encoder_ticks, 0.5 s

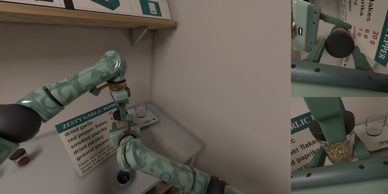R joints 48 6 -61 107 135 84 30, 565 60 157, 94 26 -24, 27 -96 0, 60. L joints 100 10 -70 68 138 -141 -137, 558 54 222, 0 0 -100, 93 36 0, 64. Torso joints 304. Base. Camera 170 -10 507, 87 -10 -48, -12 -99 0
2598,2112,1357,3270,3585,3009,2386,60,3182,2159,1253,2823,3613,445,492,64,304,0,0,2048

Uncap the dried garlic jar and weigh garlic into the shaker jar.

2598,2112,1356,3270,3584,3010,2386,50,3242,2173,1151,2822,3623,561,835,54,304,0,0,2048
